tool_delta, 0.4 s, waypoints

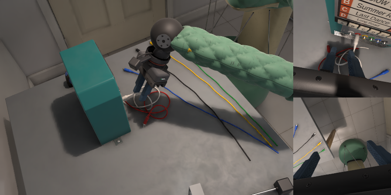R -163 503 961, 0 100 0, -30 0 95, 110. L -82 686 503, -43 87 -23, -48 0 88, 27. Camera 797, -7 81 58, 100 9 0

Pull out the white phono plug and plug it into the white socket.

R500498500500500500500 L516532536498511504500
